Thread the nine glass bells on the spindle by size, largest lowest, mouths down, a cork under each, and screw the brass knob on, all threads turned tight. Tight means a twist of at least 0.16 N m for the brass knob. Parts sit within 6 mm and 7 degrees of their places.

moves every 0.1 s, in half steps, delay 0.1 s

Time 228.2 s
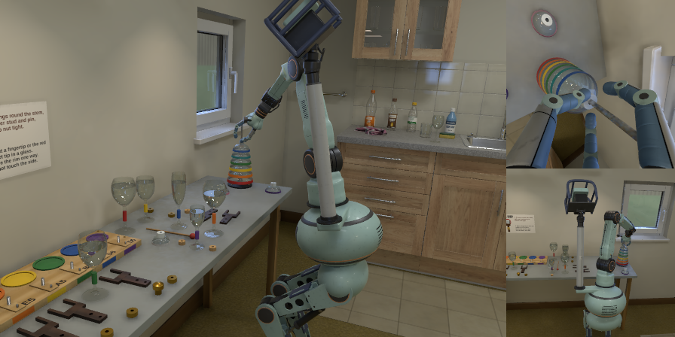C513 R489585763447583517465460585036t500492646i525514647m464521647e548497677

R514484424497498494500
R484510417496498490500
R462530414497498489500
R453538414497498489500
R452538412494498489500
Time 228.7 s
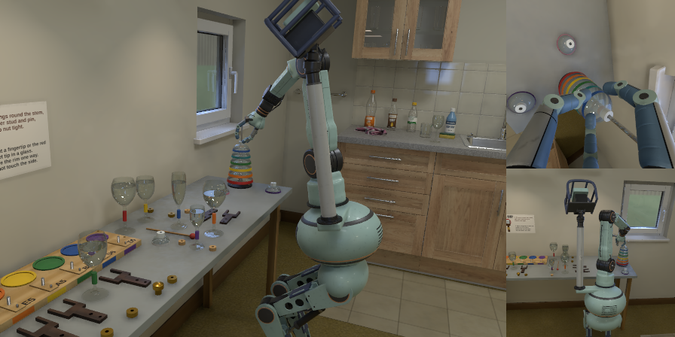C513 R490585742451586515462463585036t500493646i525514647m463521647e555494662

R453538414494498489500
R453538414496498490500
R454538415496498490500
R453538414496496490500
R450538417494492489500
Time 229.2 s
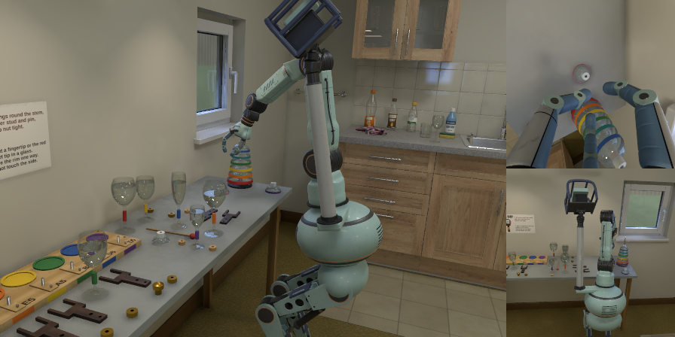C513 R477595719460591512458470586036t500493646i525514647m463521647e557493661

R449540418496488487500
R446542418497486486500
R446540418497486486500
R446542418494490486500
R446542421494500486500
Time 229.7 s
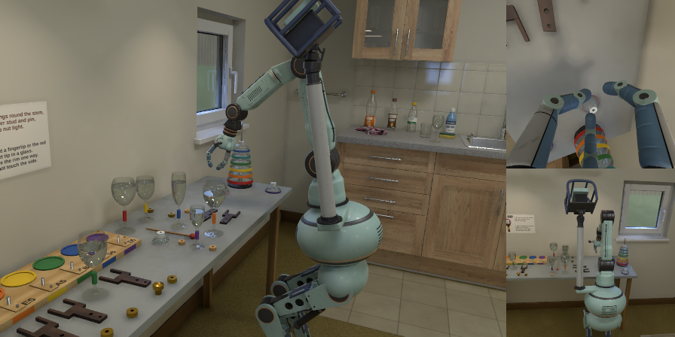C513 R463606696471595506446478581036t500493646i525514647m463521647e547496667

R445542422496510484500
R442544422496516482500
R443546424494520483500
R445546422494522483500
R446544424491524483500
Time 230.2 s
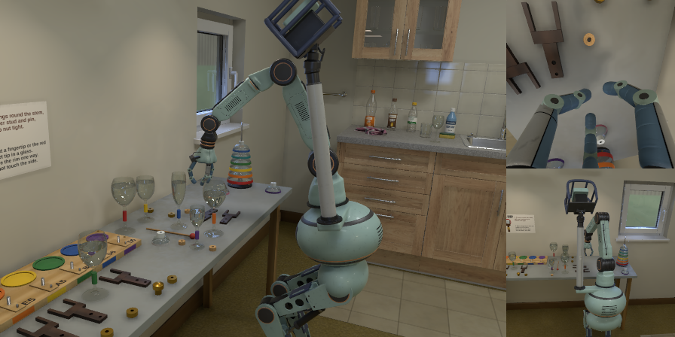C513 R448618675487599504451490587036t500493646i525514647m463521647e526504667

R450540431493522484500
R460532446494516489500
R474520466496510493500
hold
hold
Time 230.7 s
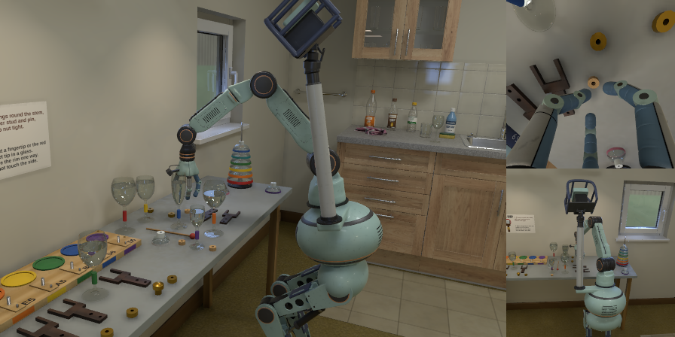C513 R437627659500600501466500594036t500493646i525514647m463521647e508516663

hold
R500500500
R499504499
R493524501
R487546504
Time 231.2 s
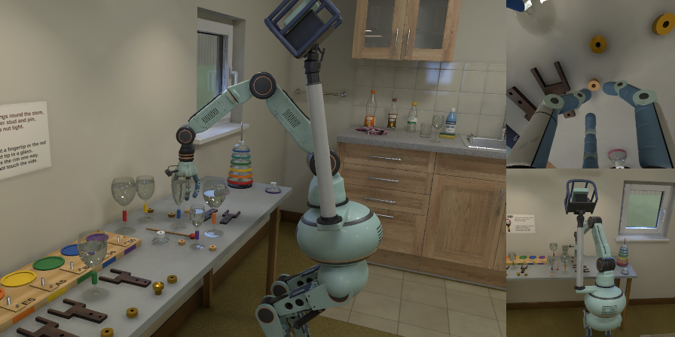C513 R437628659500600500466500594036t500493646i525514647m463521647e508516663

R487556504
R492550503
R497538503
R501526501
R501514501
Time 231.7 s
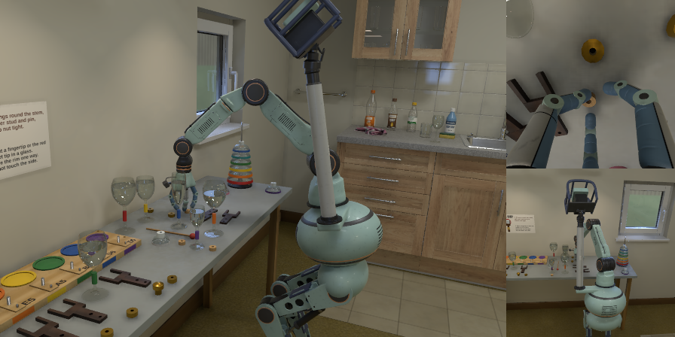C513 R434640660501600500466500594036t500493646i525514647m463521647e501523663

hold
hold
hold
Rm506497500
hold
hold
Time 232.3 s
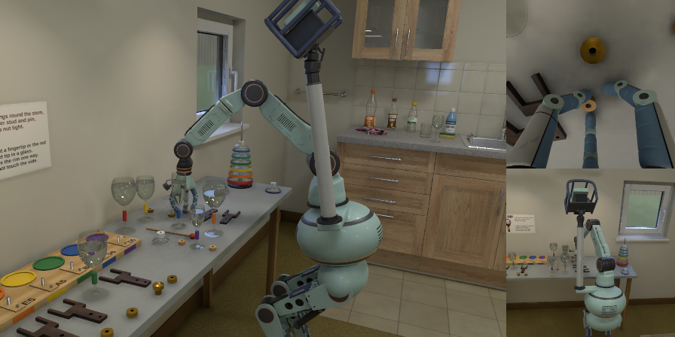C513 R434642660500600500466500594036t500493646i525514647m464521647e501524663

Rm505497500
Rm505497500
Rm505497500
Rm505497500
Rt500499501m506496499
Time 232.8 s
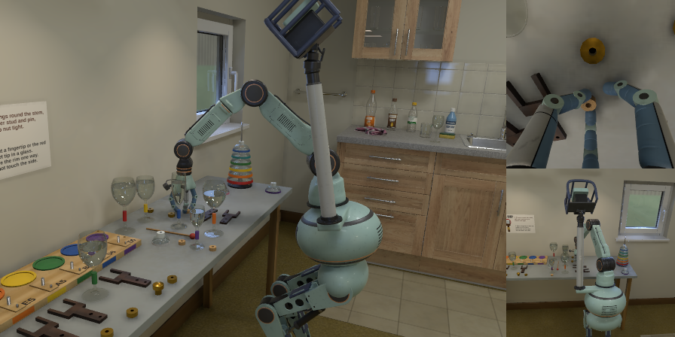C513 R434642660500600500466500594030t500492646i525514647m472516647e501524663

Rm506496499
Rm507496498
Rm507495498
Rt500502499m507495497
R500496500t500503498
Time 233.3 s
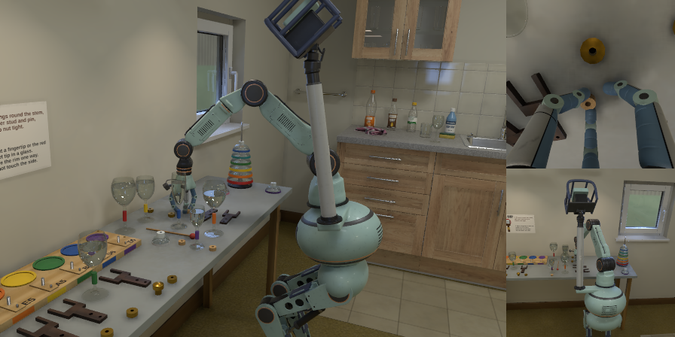C513 R434642660500600500466500594029t500490648i525514647m475515647e501524663

R500476500
R500452503
R507434516500502500500
R516428532500504500500
R526428551500508500500
